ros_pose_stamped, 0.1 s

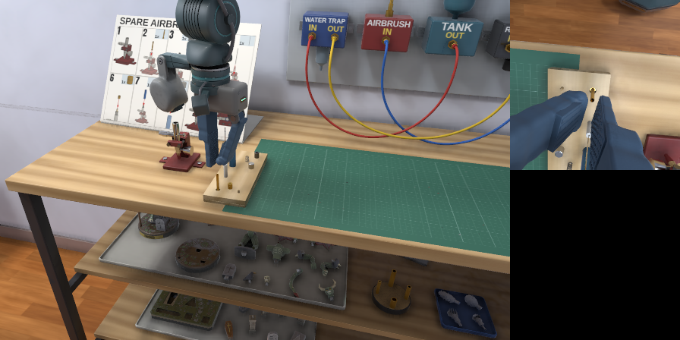R 579 -100 84, 0 -1 -100, -8 100 -1, 10. Camera 72 -469 417, 76 42 -50, 49 -87 1
pose: {position: {x: 0.5788, y: -0.0996, z: 0.0838}, orientation: {x: -0.039, y: 0.999, z: -0.003, w: 0.000}}
gripper: {position: 0.0096}

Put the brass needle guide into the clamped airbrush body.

pose: {position: {x: 0.5790, y: -0.0997, z: 0.0642}, orientation: {x: -0.039, y: 0.999, z: -0.007, w: -0.001}}
gripper: {position: 0.0098}
